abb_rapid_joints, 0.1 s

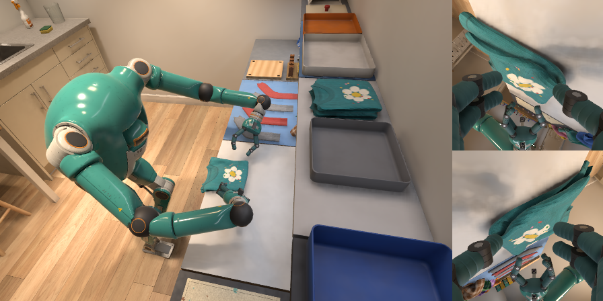R joints 71 37 -23 59 -81 98 37, 552 -112 61, -31 73 -61, -89 1 46, 52, tips 0 -35 145, 12 34 146, -12 34 146. L joints 71 38 -24 59 -80 98 37, 551 119 64, -31 -74 -60, 89 1 -46, 52, tips 0 35 145, 12 -34 147, -12 -34 146. Torso joints 401. Base. Camera 711 -667 877, -20 67 -71, 97 21 -7
T_ROB_R: MoveAbsJ [71.3,36.9,-22.9,59.1,-81.3,97.8,37.3], vmax, fine, tool0;
T_ROB_R: g_MoveTo 51.9;
T_ROB_R: Set_thumb [0.0,-34.9,145.1];
T_ROB_R: Set_index [11.5,34.2,146.0];
T_ROB_R: Set_middle [-11.5,34.1,146.3];
T_ROB_L: MoveAbsJ [71.2,38.1,-23.7,59.4,-79.7,97.7,37.0], vmax, fine, tool0;
T_ROB_L: g_MoveTo 52.0;
T_ROB_L: Set_thumb [0.0,35.1,145.4];
T_ROB_L: Set_index [11.5,-33.8,146.6];
T_ROB_L: Set_middle [-11.5,-34.0,146.2];
Set_torso [400.5];
Set_base [0.0,0.0,0.0];

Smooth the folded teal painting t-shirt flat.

T_ROB_R: MoveAbsJ [67.9,38.8,-20.3,69.8,-83.9,95.9,39.6], vmax, fine, tool0;
T_ROB_R: g_MoveTo 52.4;
T_ROB_R: Set_thumb [0.0,-35.1,145.2];
T_ROB_R: Set_index [11.5,34.6,146.1];
T_ROB_R: Set_middle [-11.5,34.4,146.3];
T_ROB_L: MoveAbsJ [67.7,40.3,-21.1,70.4,-82.5,95.2,39.3], vmax, fine, tool0;
T_ROB_L: g_MoveTo 52.4;
T_ROB_L: Set_thumb [0.0,35.4,145.4];
T_ROB_L: Set_index [11.5,-34.0,146.6];
T_ROB_L: Set_middle [-11.5,-34.3,146.2];
Set_base [0.2,-0.2,0.0];
